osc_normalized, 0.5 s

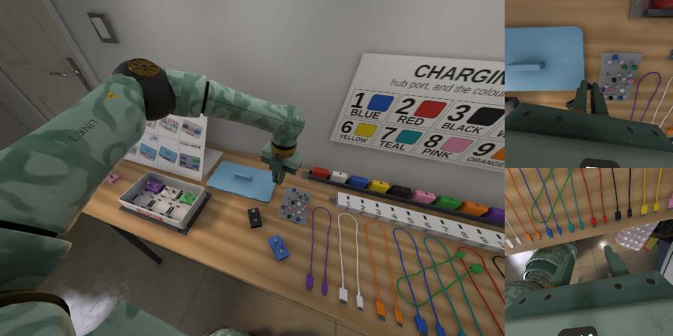R 304 -439 931, 1 0 -100, 0 -100 0, 56. L 568 72 843, 0 0 -100, -23 -97 0, 9. Base. Camera 195 27 1259, 67 24 -70, 34 -94 0

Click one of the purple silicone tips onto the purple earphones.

[0.000, 0.000, 0.000, 0.000, 0.000, 0.000, -0.02, -0.224, 0.730, 0.021, -0.002, -0.009, 0.014, 0.89, 0.000, 0.000, 0.000]
